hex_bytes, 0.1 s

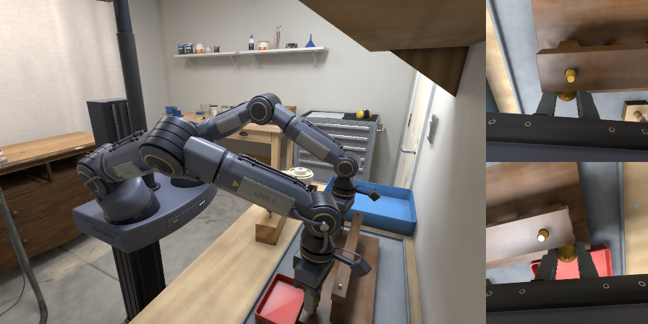R 147 481 427, 1 100 0, -61 1 -80, 25. L 309 490 714, 0 100 0, -61 0 -80, 25. Base. Camera 542, 0 33 94, 100 1 0

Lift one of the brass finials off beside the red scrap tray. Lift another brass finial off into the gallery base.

805800820800800800D9A7FF805800800800800D9A800800800
